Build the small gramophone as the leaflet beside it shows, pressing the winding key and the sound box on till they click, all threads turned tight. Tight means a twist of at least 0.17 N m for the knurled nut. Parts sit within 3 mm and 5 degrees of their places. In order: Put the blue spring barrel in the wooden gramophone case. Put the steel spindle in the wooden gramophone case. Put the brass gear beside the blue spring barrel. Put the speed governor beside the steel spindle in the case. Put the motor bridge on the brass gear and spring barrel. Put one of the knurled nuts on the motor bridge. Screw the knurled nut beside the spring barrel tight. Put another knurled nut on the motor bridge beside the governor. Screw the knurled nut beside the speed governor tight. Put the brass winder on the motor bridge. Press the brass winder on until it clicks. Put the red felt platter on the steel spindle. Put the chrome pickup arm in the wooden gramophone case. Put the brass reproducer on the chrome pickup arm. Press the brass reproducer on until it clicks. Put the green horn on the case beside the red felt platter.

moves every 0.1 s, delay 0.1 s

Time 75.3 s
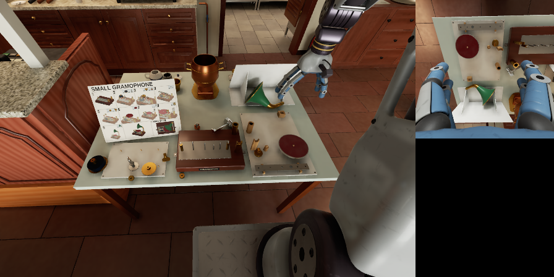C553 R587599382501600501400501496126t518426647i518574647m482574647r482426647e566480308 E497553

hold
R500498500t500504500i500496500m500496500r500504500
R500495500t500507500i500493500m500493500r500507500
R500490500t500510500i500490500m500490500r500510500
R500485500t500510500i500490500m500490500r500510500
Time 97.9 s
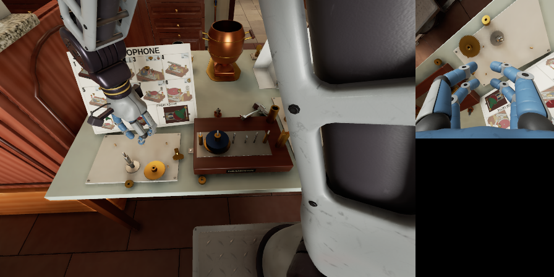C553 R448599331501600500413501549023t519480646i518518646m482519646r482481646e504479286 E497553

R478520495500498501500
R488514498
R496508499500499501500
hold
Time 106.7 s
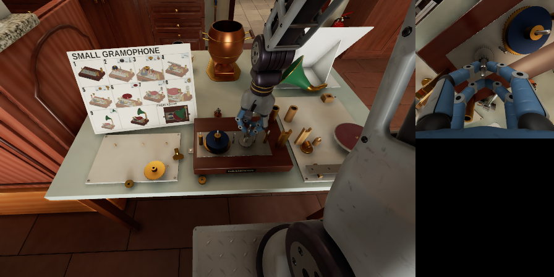C553 R539610350500600500411500546007t519487646i518510645m482505645r482495645e545472294 E497553

hold
R501501500t500514494i500481491m500481490r500519490
Rt499500500i500499500m500499500r500501500
R500500500t500499500i500501500m500501500r500499500
hold
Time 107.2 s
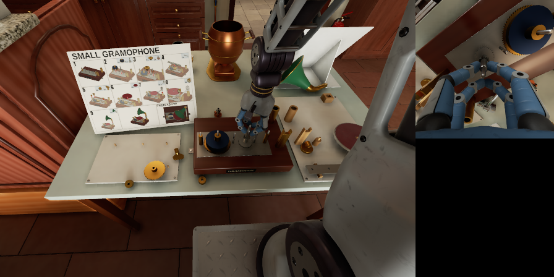C553 R539611350500600500411500546010t518486646i518512646m482506646r482494646e545472295 E497553

Rt500499499m500500499r500500499
Ri500500499m500500499r500500499
Rt500495500i500503500m500504500r500496500
Rt500494501i500506500m500509501r500491501
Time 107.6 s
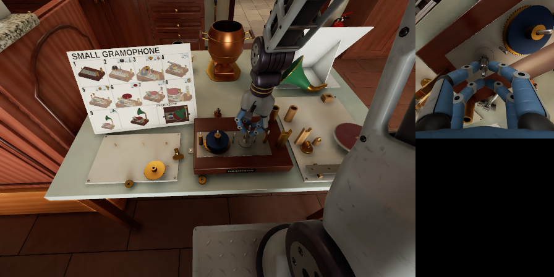C553 R539611350500600500411500546013t519485645i518513646m482507646r482493646e545472295 E497553

Rm500510501r500490501
Rt500498501m500508501r500492501
Rt500501500r500495500
Rt500502500
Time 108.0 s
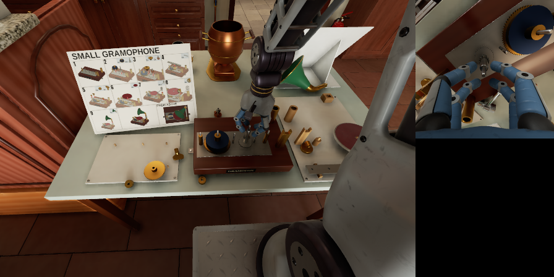C553 R539611350500600500411500546024t519479647i518519646m482517647r482483647e545472295 E497553

hold
Rm500501500
hold
R500497500
R500491500
R499481500t500496500i500504500m500504500r500496500
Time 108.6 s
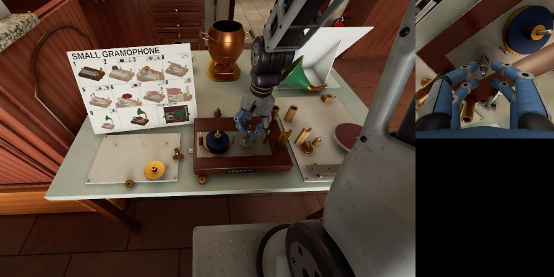C553 R539610350500600500411500546022t519481646i518519646m482519647r482481646e545471293 E497553

R497471499500499500500
R487468495500494500500t500497500
R471474490500487500500
R460483486500479500500
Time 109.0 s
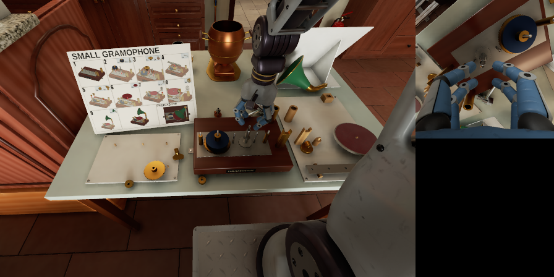C553 R535598348500600500409500541029t519477646i518522646m482522647r482478646e544467282 E497553

R456491484500473500500
R454497483500471500500
R453500483499472500500
R452500483499474501500
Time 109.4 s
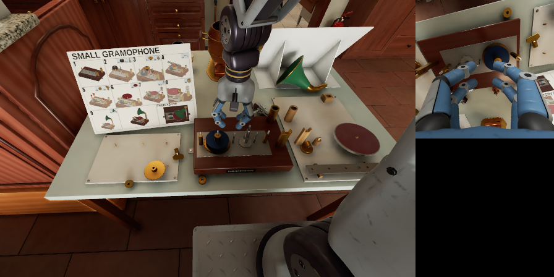C553 R518594342501600501400501507030t519477646i518523646m482523647r482477646e540466278 E497553

R452500483500474501500
R452500482500474501500
R452500482499475501500
R452500483499475501500
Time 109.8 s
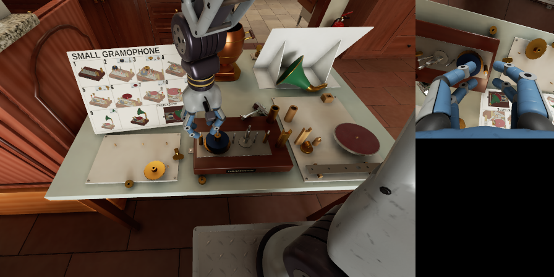C553 R494594333501600500407501463030t519477646i518523646m482523647r482477646e531467277 E497553

R452501483500475501500
R453502483500473501500
R454506483500471501500
R457515484500471501500
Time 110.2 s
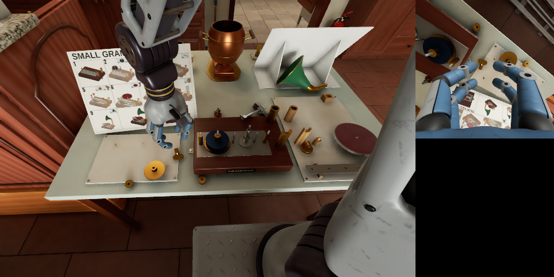C553 R476595327501600500425501434030t519477646i518523646m482523647r482477646e525469277 E497553

R462526486500472500500
R471534490499474500500
R480538493499477501500
R489533496500482501500
